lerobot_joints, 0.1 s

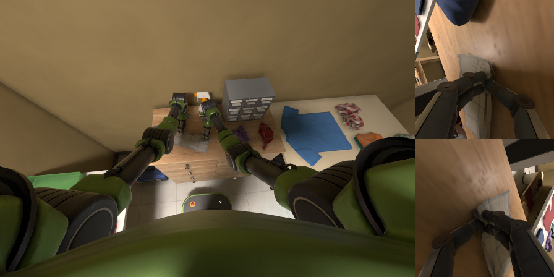R joints -18 28 59 -3 -90 -136, 524 -25 187, -59 24 -77, -67 38 64, 0, tips 0 -8 144, 12 4 146, -12 3 146. L joints -10 42 36 3 -78 165, 591 140 187, -60 23 -76, 68 -35 -64, 0, tips 0 6 145, 12 -6 147, -12 -7 146. Torso joints 728. Base. Camera 99 -5 1015, 45 -4 -89, -8 -100 0
{"right_j1.pos": -17.9, "right_j2.pos": 28.5, "right_j3.pos": 58.8, "right_j4.pos": -3.0, "right_j5.pos": -89.5, "right_j6.pos": -135.7, "right_grip.pos": 0, "right_thumb_x.pos": 0.0, "right_thumb_y.pos": -8.4, "right_thumb_z.pos": 144.2, "right_index_x.pos": 11.5, "right_index_y.pos": 3.8, "right_index_z.pos": 146.2, "right_middle_x.pos": -11.5, "right_middle_y.pos": 3.0, "right_middle_z.pos": 145.9, "left_j1.pos": -10.4, "left_j2.pos": 41.8, "left_j3.pos": 35.5, "left_j4.pos": 2.8, "left_j5.pos": -78.1, "left_j6.pos": 165.0, "left_grip.pos": 0, "left_thumb_x.pos": 0.0, "left_thumb_y.pos": 5.9, "left_thumb_z.pos": 144.8, "left_index_x.pos": 11.5, "left_index_y.pos": -6.3, "left_index_z.pos": 146.8, "left_middle_x.pos": -11.5, "left_middle_y.pos": -6.8, "left_middle_z.pos": 146.3, "t1.pos": 727.9, "forward.pos": 0.0, "left.pos": 0.0, "turn_left.pos": 0.0}

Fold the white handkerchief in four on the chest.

{"right_j1.pos": -17.9, "right_j2.pos": 28.4, "right_j3.pos": 58.9, "right_j4.pos": -3.0, "right_j5.pos": -89.6, "right_j6.pos": -135.7, "right_grip.pos": 0, "right_thumb_x.pos": 0.0, "right_thumb_y.pos": 10.6, "right_thumb_z.pos": 134.1, "right_index_x.pos": 11.5, "right_index_y.pos": -11.8, "right_index_z.pos": 137.7, "right_middle_x.pos": -11.5, "right_middle_y.pos": -12.0, "right_middle_z.pos": 138.5, "left_j1.pos": -10.4, "left_j2.pos": 41.5, "left_j3.pos": 36.1, "left_j4.pos": 2.8, "left_j5.pos": -78.4, "left_j6.pos": 165.0, "left_grip.pos": 0, "left_thumb_x.pos": 0.0, "left_thumb_y.pos": -14.8, "left_thumb_z.pos": 133.0, "left_index_x.pos": 11.5, "left_index_y.pos": 11.4, "left_index_z.pos": 138.3, "left_middle_x.pos": -11.5, "left_middle_y.pos": 8.5, "left_middle_z.pos": 139.0, "t1.pos": 727.9, "forward.pos": 0.0, "left.pos": -0.2, "turn_left.pos": 0.0}
